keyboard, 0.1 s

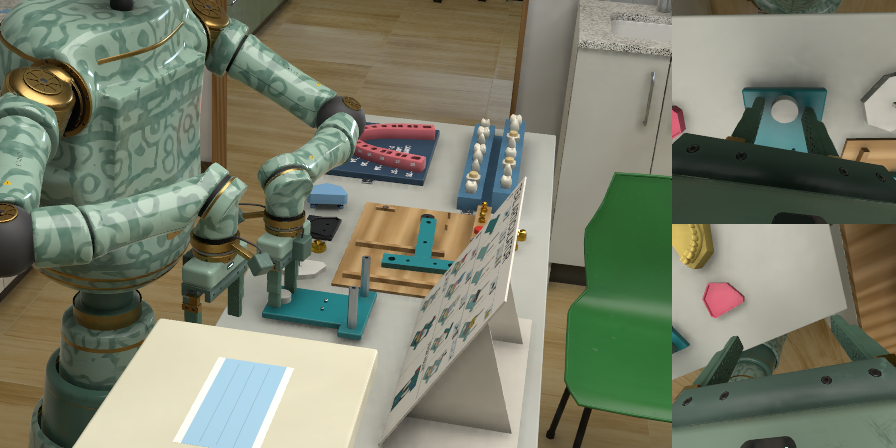R -138 853 1400, 0 100 0, -40 0 -92, 110. L -49 943 1666, 0 100 0, 42 -1 91, 47. Base. Camera 974, 2 44 90, 100 -4 0

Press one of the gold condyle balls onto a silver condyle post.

-
